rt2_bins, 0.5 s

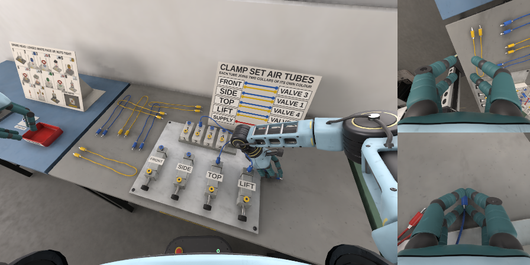R 375 -305 32, -33 -68 -66, -90 43 0, 0, tips 19 -4 132, 19 9 133, -19 10 133, -19 -7 133. L 441 547 234, -8 -12 -99, 83 -56 0, 25, tips 19 20 131, 19 -20 131, -19 -20 131, -19 20 131. Base. Head -1 52. Camera 129 1 611, 62 -1 -79, -1 -100 0

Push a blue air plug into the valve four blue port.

0 128 128 148 128 128 128 255 128 138 122 128 113 119 128 114 119 128 143 118 128 128 128 128 128 128 199 128 128 128 128 128 128 128 128 128 128 128 128 128 128 128 128 128
